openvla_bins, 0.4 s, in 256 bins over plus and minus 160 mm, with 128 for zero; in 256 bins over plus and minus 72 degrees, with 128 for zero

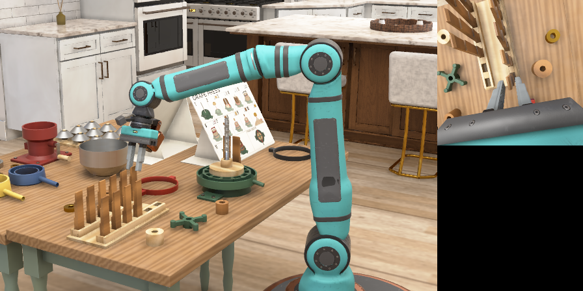R -261 65 2149, -16 99 -2, -88 -13 47, 23. Camera 798, 0 -96 -28

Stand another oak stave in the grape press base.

128 128 128 128 128 128 0
